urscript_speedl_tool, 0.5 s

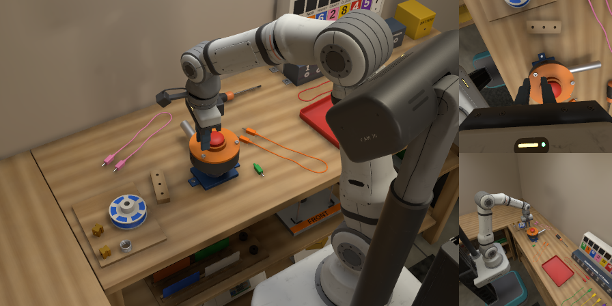R -40 906 941, 0 100 0, -36 0 93, 20. Base. Camera 1920, 2 71 71, 100 -2 0

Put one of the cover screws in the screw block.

speedl(in_tool([0.000, -0.001, 0.013, -0.01, 0.00, 0.01]), a=5)
rq_move(209)
set_base([0.000, 0.000, 0.000])
